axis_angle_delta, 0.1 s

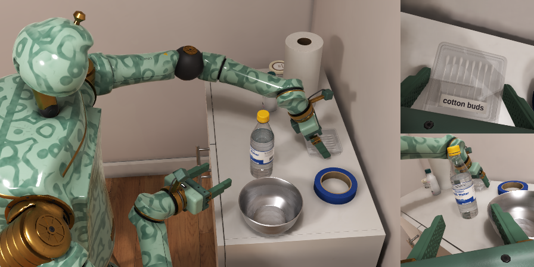R 417 80 937, 75 64 -18, 65 -76 2, 68. L 737 299 822, 50 -1 -87, 0 -100 1, 104. Camera 396 -792 1870, -1 74 -67, 100 -4 -5

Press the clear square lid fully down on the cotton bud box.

right position: 0.1 0.1 0.0; rotation: -0.51 0.85 0.15 0.1
left position: 0.0 0.0 -0.3; rotation: -0.98 0.18 -0.06 0.6; gripper: 11.0
